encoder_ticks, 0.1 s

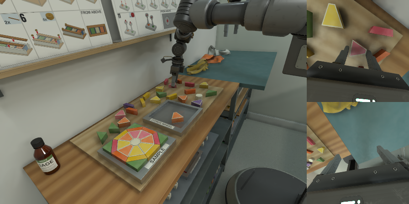R joints 127 27 -121 96 -75 31 154, 545 -253 274, 0 0 -100, 0 -100 0, 110. L joints 96 7 -122 64 -63 8 0, 658 159 40, 15 9 -98, 50 -87 0, 52. Torso joints 730. Base. Camera -9 827 420, 71 -52 -47, -63 -77 -10
3494,2357,670,3135,1199,2403,3796,110,3136,2123,656,2778,1329,2144,2051,52,730,0,0,2048

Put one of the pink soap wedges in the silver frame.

3494,2357,670,3136,1199,2403,3796,110,3137,2123,656,2779,1328,2144,2051,41,730,0,0,2048
